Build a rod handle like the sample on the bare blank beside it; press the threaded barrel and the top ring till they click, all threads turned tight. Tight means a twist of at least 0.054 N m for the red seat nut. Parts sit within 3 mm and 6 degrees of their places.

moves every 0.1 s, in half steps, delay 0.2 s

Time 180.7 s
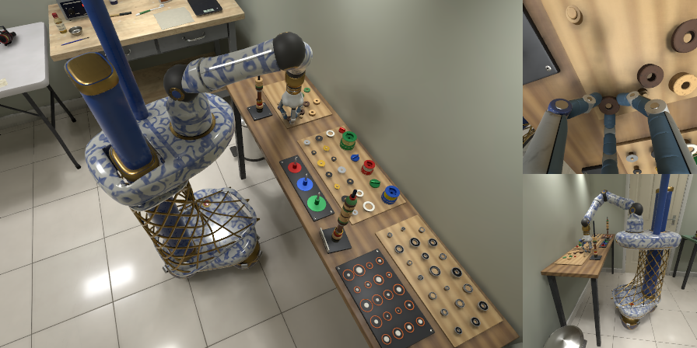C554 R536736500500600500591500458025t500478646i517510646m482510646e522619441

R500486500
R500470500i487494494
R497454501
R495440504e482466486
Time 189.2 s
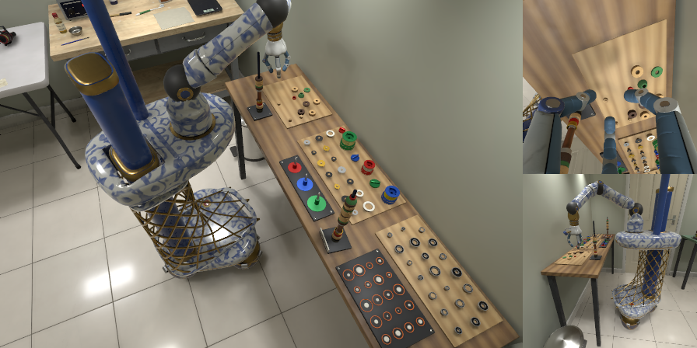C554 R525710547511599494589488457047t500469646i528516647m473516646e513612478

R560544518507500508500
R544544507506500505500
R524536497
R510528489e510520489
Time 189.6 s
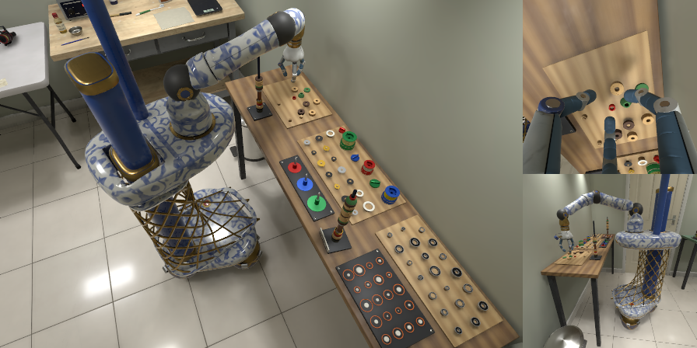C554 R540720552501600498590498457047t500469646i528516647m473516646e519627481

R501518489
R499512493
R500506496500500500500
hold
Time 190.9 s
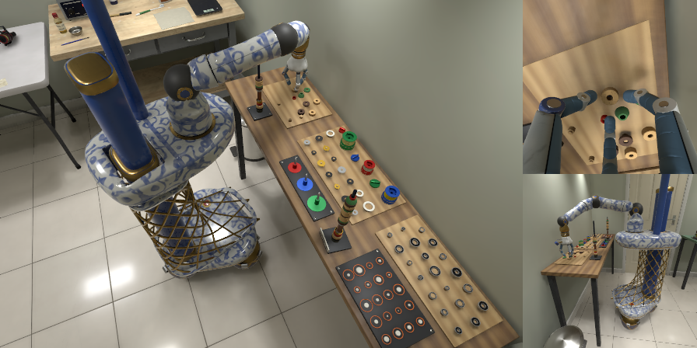C554 R543731550500600500591500458042t500471646i525515646m475515646e521634480

R500518500t500501500i499499500m501499500
Rt500505499i494496498m506496498
Rt500498501i503501501m497502501
hold
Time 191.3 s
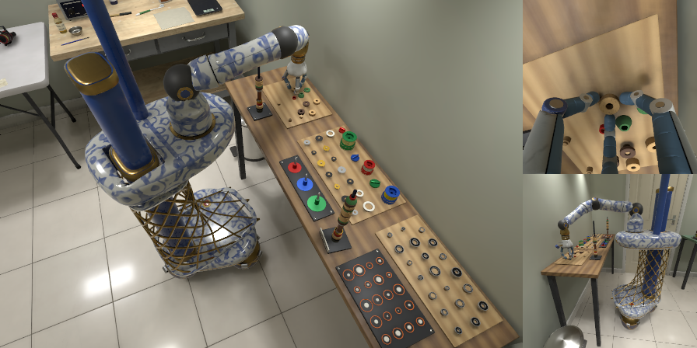C554 R543736550500600500591500458034t500474646i521513645m478512645e521637481

hold
Rt500505500i496498501m504498501
Rt500511500i491495501m509495501
Rt500512500i490495500m510494500
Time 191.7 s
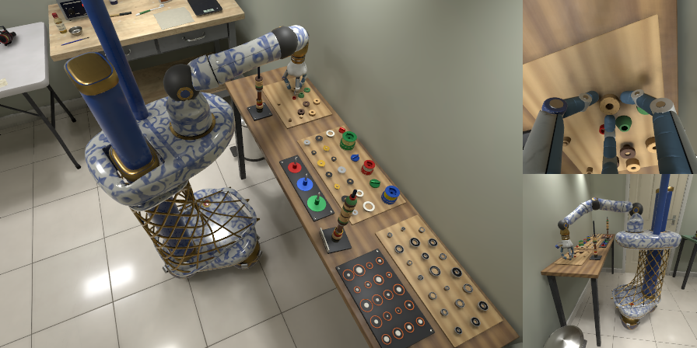C554 R543736550500600500591500458038t500473647i523513646m476514646e521637482

R498502499t500511500i489494499m511494499
Rt500502497i493496496m505497496
Rt500505495i488493493m511493493
Rt500509494i483491490m514491491
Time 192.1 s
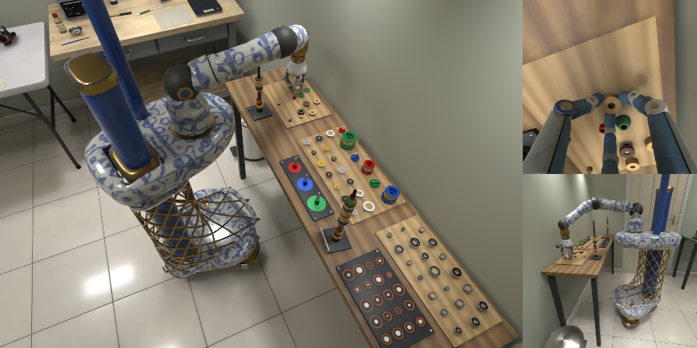C554 R543736551500600500591500458026t500482648i520512649m481511649e521637481

Ri485492492m514493493
R498500499
R500488500t500509496
R500472500
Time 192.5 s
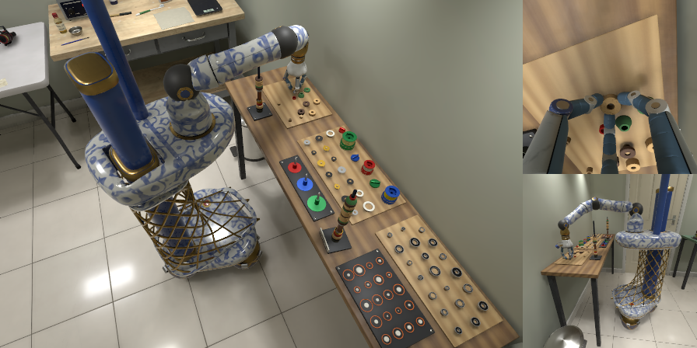C554 R543736550500600500591500458025t500481646i519510647m482510647e521637481

R497456496
R492444494e499466479
R484430487e498454474
R474420480e494440468
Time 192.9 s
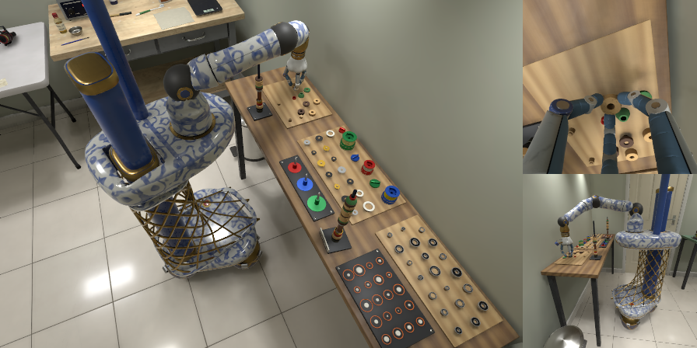C554 R543731550500600500591500458025t500481646i519510647m482510647e521633480

R465412473e488430462
R458410469e484426458
R453410464e480428456
R451410463e475428453
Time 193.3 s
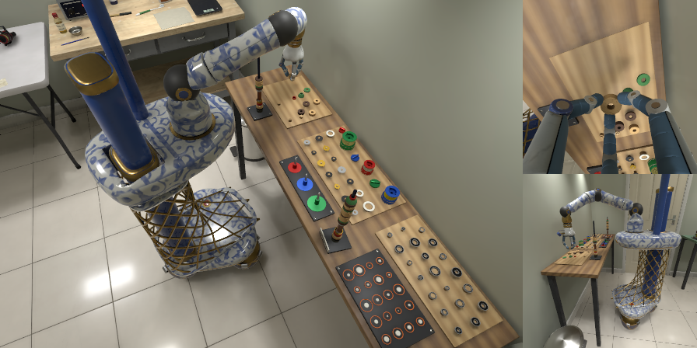C554 R537712546501600500591500458025t500481646i519510647m482510647e519621473

R451410463e470432455
R451410463e467434456
R451410463e462438455
R452410462e460440456
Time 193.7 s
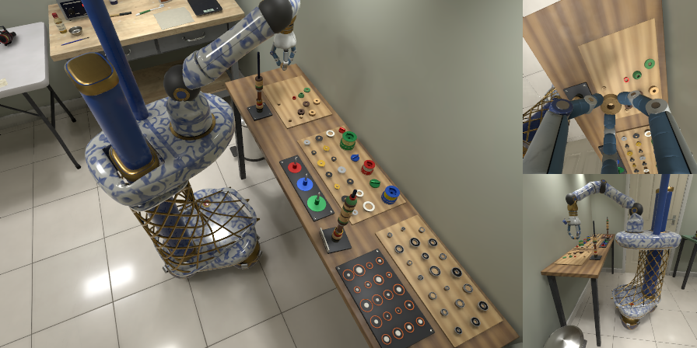C554 R526693538501600501591499458025t500481646i519510647m482510647e514605464

R453410464e455444456
R453408464e452448457
R454408467e450452458
R454410467e449456460
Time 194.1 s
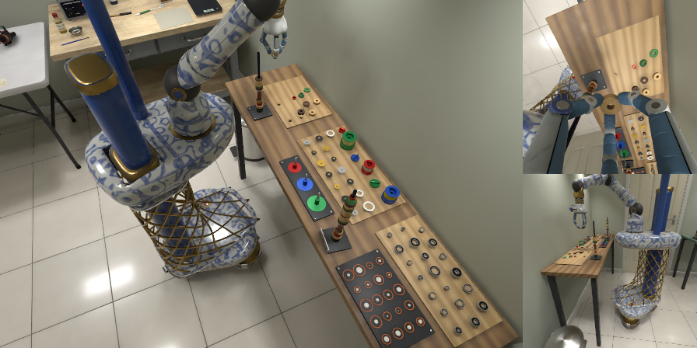C554 R516674530501600501591499458025t500481646i519510647m482510647e505592454

R455414465i485494493e449460460
R458424464e452468462
R462444464e460478463
R470466466
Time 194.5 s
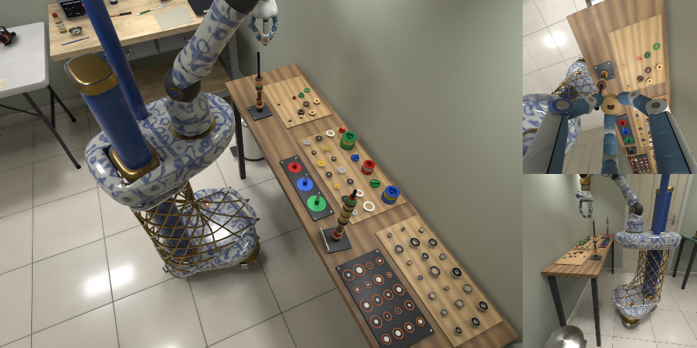C554 R507656523501600500591499458025t500481646i519510647m482510647e494582445

R484494474
R496514482
R501518489
R501512494
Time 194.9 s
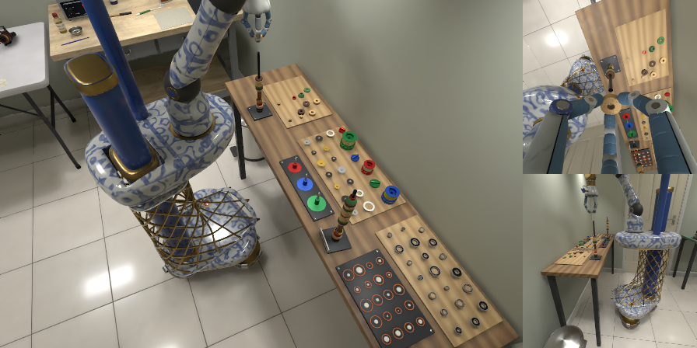C554 R501651517500600500591500458025t500481646i519510647m482510647e487578438

R501506498
hold
R500500500
hold
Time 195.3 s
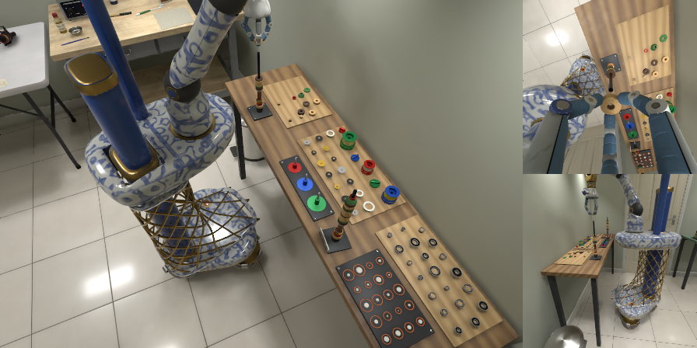C554 R502654515500600500591500457025t500481646i519510647m482510647e487579437

R500502500
R502516501
R501532503
R501538503
R501536503e513508505
R500526500e512508502
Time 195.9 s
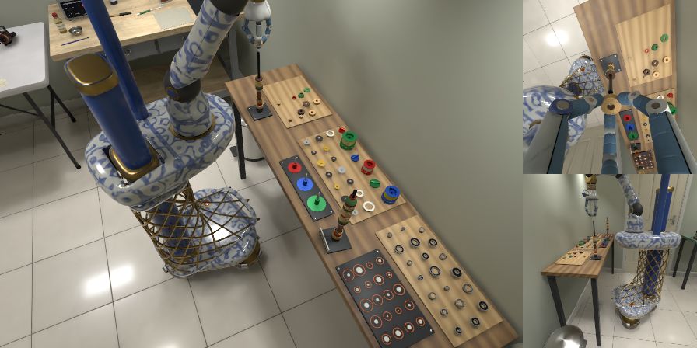C554 R502657516500600500591500458025t500481646i519510647m482510647e488579437

R500518500
R500514500
R500512500
hold
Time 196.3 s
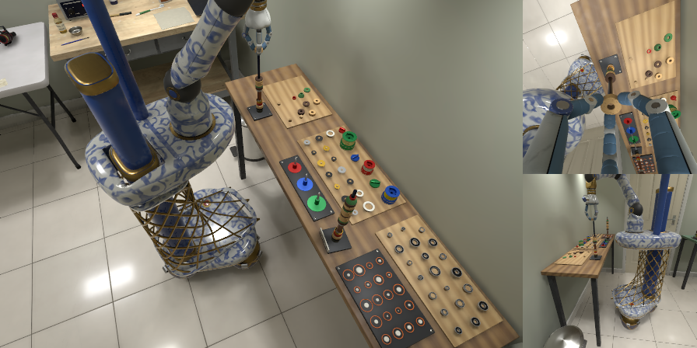C554 R502663516500600500591500457025t500481646i519510647m482510647e490580438

Rm515494493
hold
hold
R499514502499500497500
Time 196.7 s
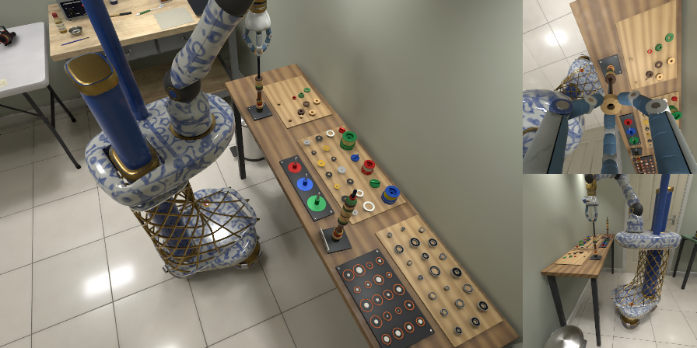C554 R502665516500600500591500458025t500481646i519511647m482510646e490580439

R496526503497500494500
R494530503495500488500
R492528503493500483500
R491526504491500479500
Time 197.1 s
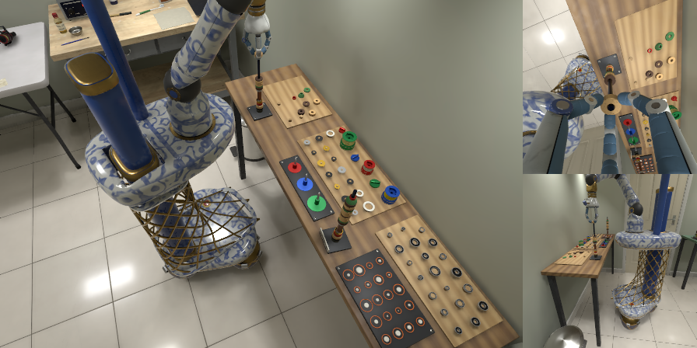C554 R501668516503600498590497458025t500481646i519511647m482511647e490580440

R493526505489500478500e480486543
R494528503490500477500e482488547
R494532503489500474500t500506498e482490552
R494538503487500473500e486498561
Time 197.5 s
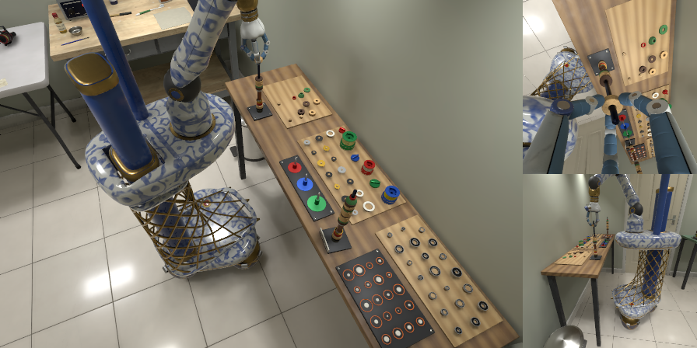C554 R501674517518598491589480458025t500483645i519512647m482512647e485577448

R494546503487500473500e498508564
R495556502492500480500t500505498e517518558
R495564502497498489500e530526550
R497554501i484493493
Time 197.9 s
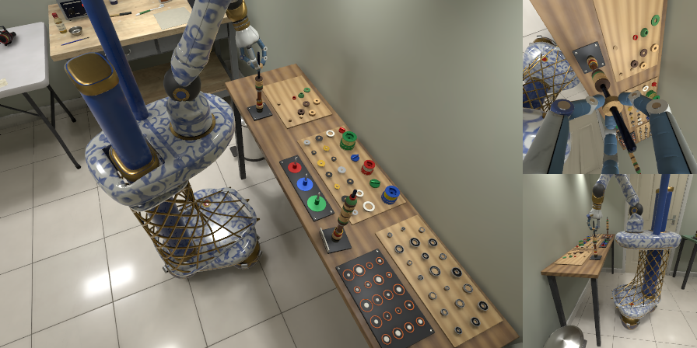C554 R500682517535592483583461461025t500483645i520511647m481512647e483576461

R497538501500500500500m516493492
R497520501i484494493
hold
Rt500504498
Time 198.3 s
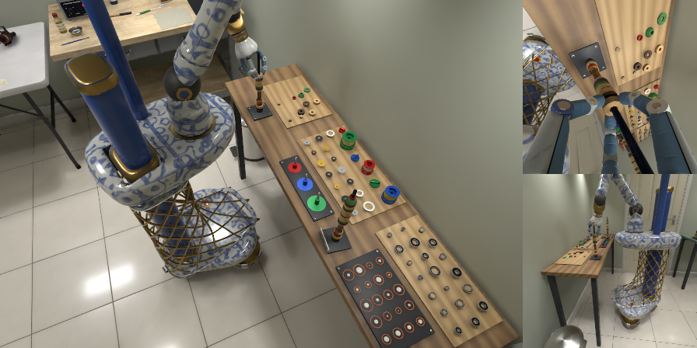C554 R500692517538591482582458461025t500483645i520512647m481512647e489581469

hold
Rm517493492
Ri484493492
hold
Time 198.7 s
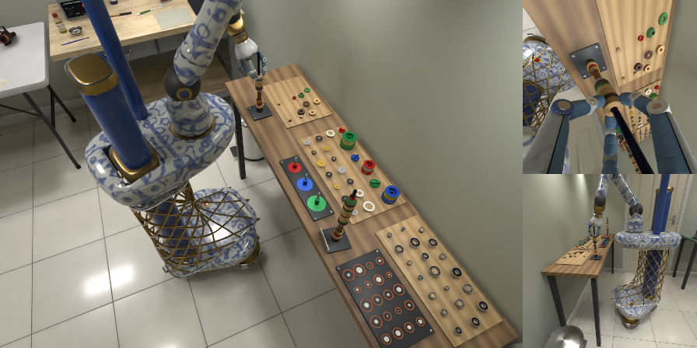C554 R500693517538591482582458462025t500484645i519513647m481512647e489582469

Rt500502499i489495495m511495495
Rt500501500i497499499m503499499
Rt500499500i501500500m499500500
Rt500498500i501500500m499500500
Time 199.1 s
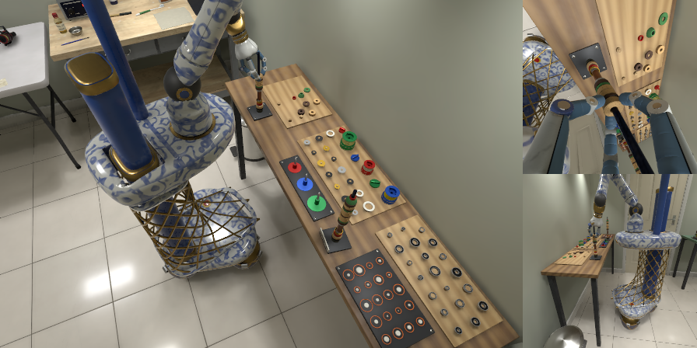C554 R500693517538591482582458462026t500483645i520513647m481513647e489582469

Rt500497500i501501500m499501500
Rt500497500i502501500m499501500
Rt500492500i505503499m495503499
Rt500490501i506503499m494503499
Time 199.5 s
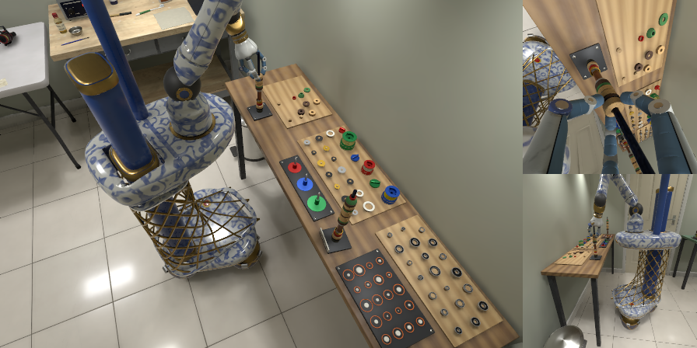C554 R500693517538591482582458462031t500481645i522514647m478514647e489582469

Rt500491502i504501500m495501500
Ri502500500m497500500
R497498501t500497501
R486496506
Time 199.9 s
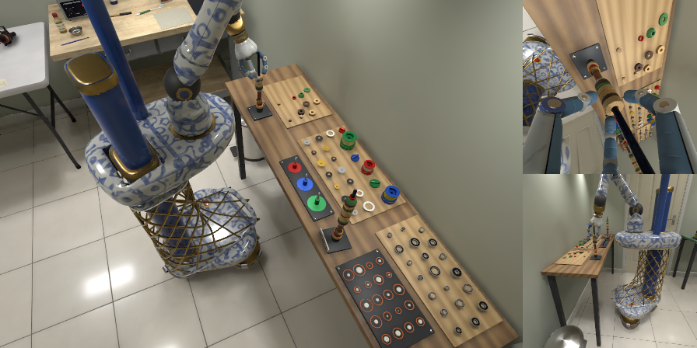C554 R500693517538591482582458461045t500471646i527516647m473516647e489582469

R474494516
R469490533500502500500
R479490550501506503500e510518532
R505494568503512506500e528534537
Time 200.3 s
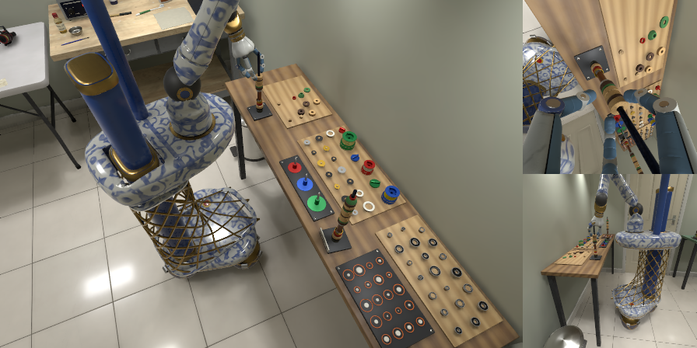C554 R496692519538591482582458461047t500469647i527516647m472516647e488582471

R537502576506516510500e539544534
R570514564507520513500e549548519
R591528538509518514500e555548499
R601538505511516513500e555540477
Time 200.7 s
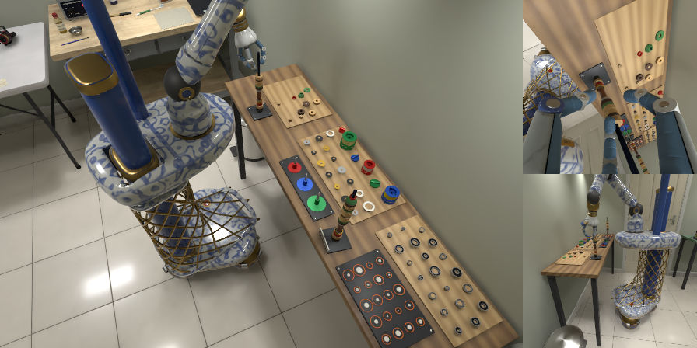C554 R499691534531593481580464453047t500469647i527516647m472516647e493588478

R602544481511514513500e553536460
R599546466511510513500e551534450
R596546458511508513500e548534444
R595544453512508511500e544534442
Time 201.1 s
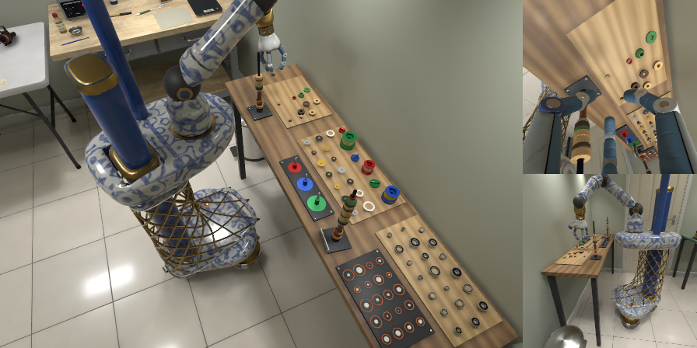C554 R520700534519597484577475441047t500469647i527516647m472516647e504597475

R595542453512508511500e542540441
R593542452512508511500e540546444
R592542453512508511500e538550450
R590542457511508510500e534554457
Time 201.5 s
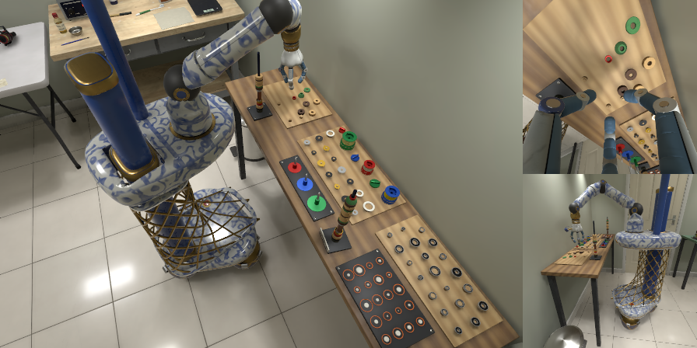C554 R540709524509599491575488435047t500469647i527516647m472516647e514605463

R579542460509508509500e530556464
R561546464508506506500e524550472
R538544470505504503500e516538479
R517538477
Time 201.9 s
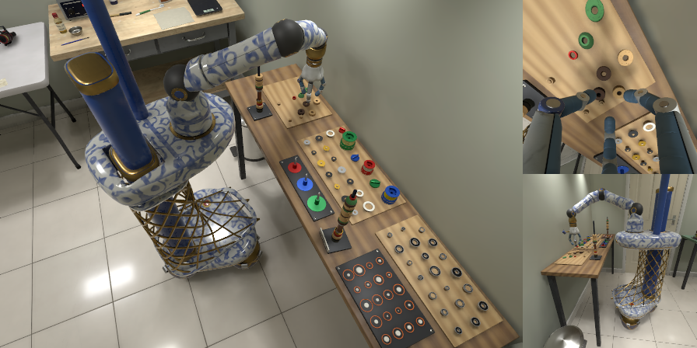C554 R557719515500600498572498430047t500469647i527516647m472516647e522617454

R502530483
R497520489
R497512494
hold
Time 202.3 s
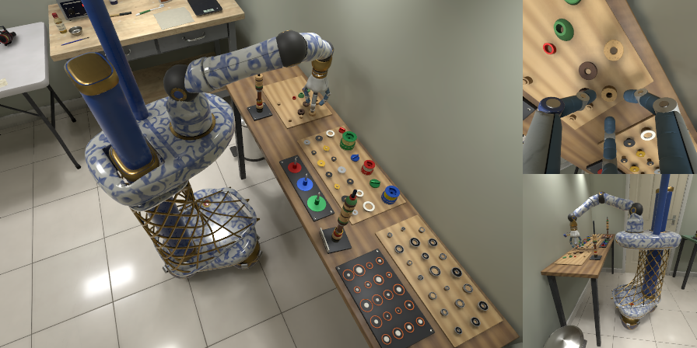C554 R561726511500600500571500429047t500469647i527516647m472516647e524623451

hold
hold
R497514501t500504500i497498500m504498500
R497528501t500503499i496497499m504497499
R500534500t500502500i499499500m502499500
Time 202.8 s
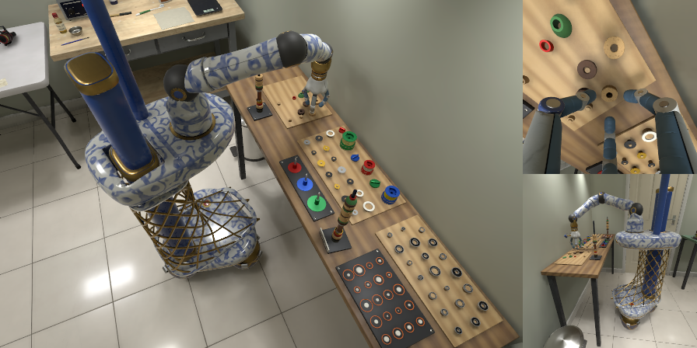C554 R560727510500600500571500429047t500469647i527516647m472516647e524623450

R501532498t500503499i497498499m504498499
R498526499t500507498i492496497m508496497
R500518500t500501500i498499500m502499500
R500508500t500498501i502501501m498501501e503510495
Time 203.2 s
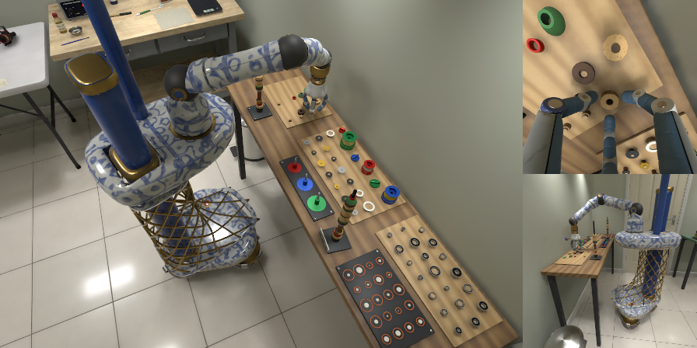C554 R560734510500600500571500429040t500472646i524514646m476514646e525627452

hold
hold
R500500500
Rt500502500i499499500m501499500
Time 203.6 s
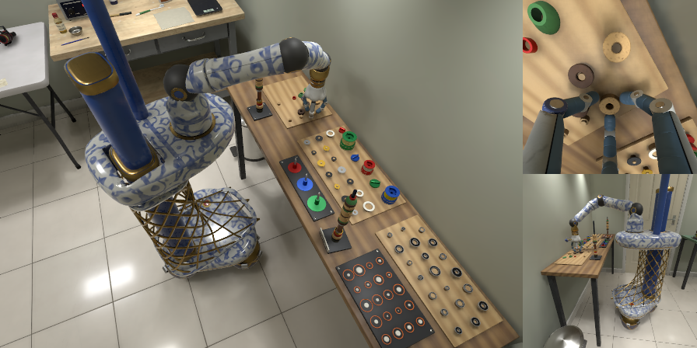C554 R560736510500600500571500429036t500473646i522513646m478513646e526629452

Rt500508500i494496500m507496500
Rt500512500i491495500m510494500
Rt500512500i490495500m510494500
Rt500501499i499499499m503499499
Rt500504496i493496495m508495495
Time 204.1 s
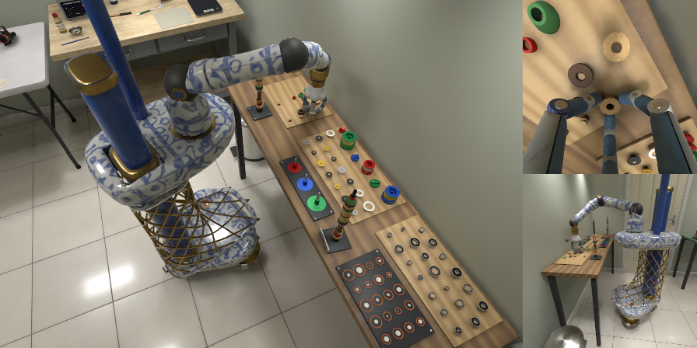C554 R560736510500600500571500429028t500479647i519511647m480511647e526629452

Rt500509494i488492492m513492492
Rt500511495i487492493m514492492
hold
R500498500m513493494
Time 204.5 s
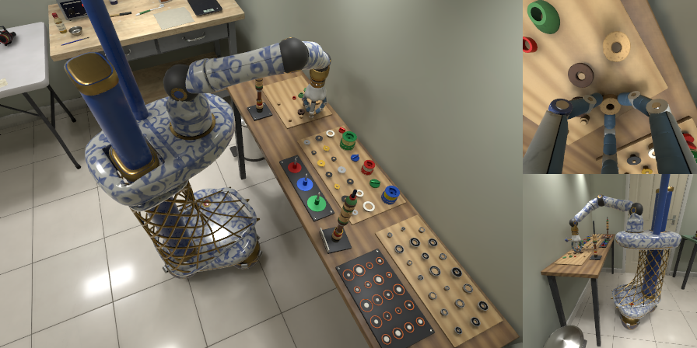C554 R560736510500600499571500429026t500480646i519511646m482511646e526629452

R500486500
R500470500
R496454500
R488442501
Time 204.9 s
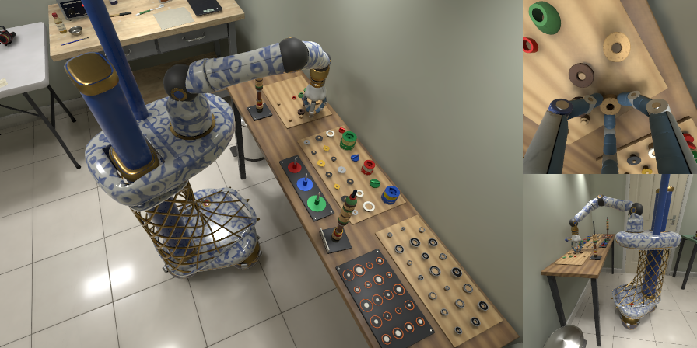C554 R560735510500600500571500429025t500480646i519510646m482510646e526628451

R475430505500496500500
R462420507500494500500e477444483
R449414507499492502500e474442482
R442412508499490502500e468438483
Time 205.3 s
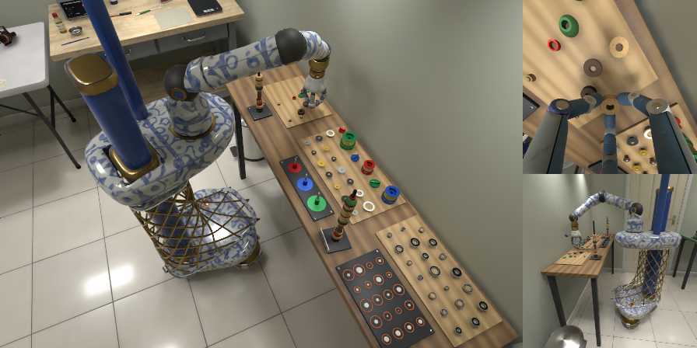C554 R557723511500600500572500430025t500480646i519510646m482510646e523619450

R436412510499490502500e464436486
R434414510501488503500e462438487
R432414509501488503500e457442487
R432412509499488502500e456446488
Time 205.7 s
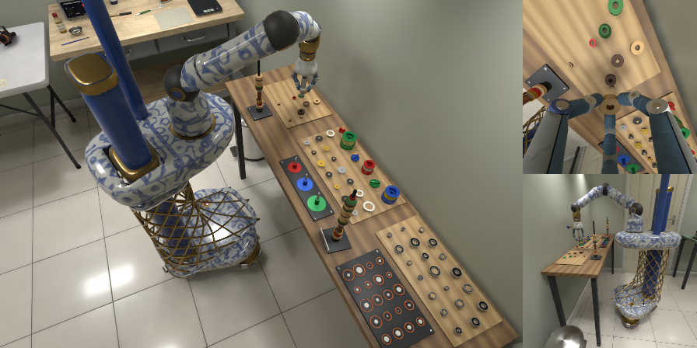C554 R547707512501600500575499434025t500480646i519510646m482510646e516606446

R434412510499488502500e456448488
R435410511499488502500e455450490
R436410510499488502500e454456489
R436410510499488502500
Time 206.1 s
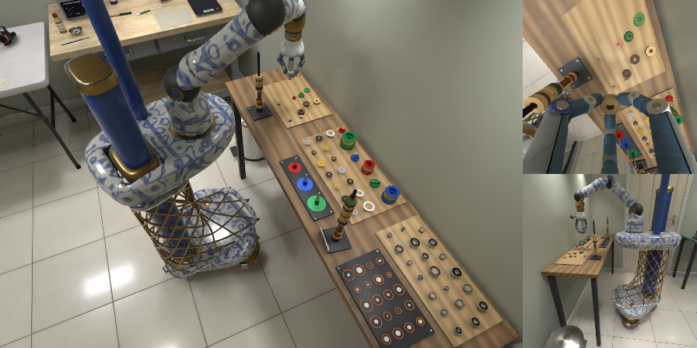C554 R531687515501600500582499442025t500480646i519510646m482510646e506593444

R436410510501488503500
R435412511501488503500e455466492
R436416510499488502500e461472493
R441424510499490502500e464476495
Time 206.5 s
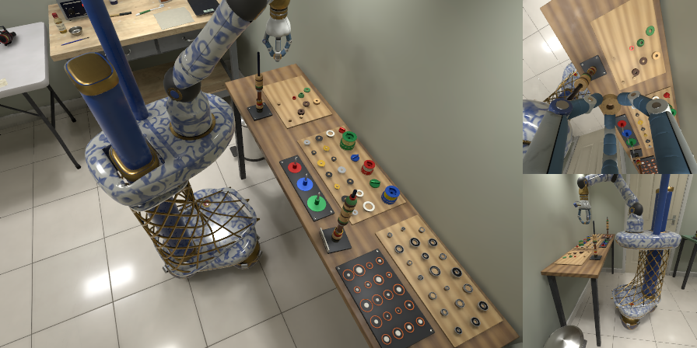C554 R518668517501600500586499449025t500480646i519510646m482510646e495584441

R446440503499492502500e470482493
R456462497499494502500e478488491
R475492491501496503500e490496488
R493514487
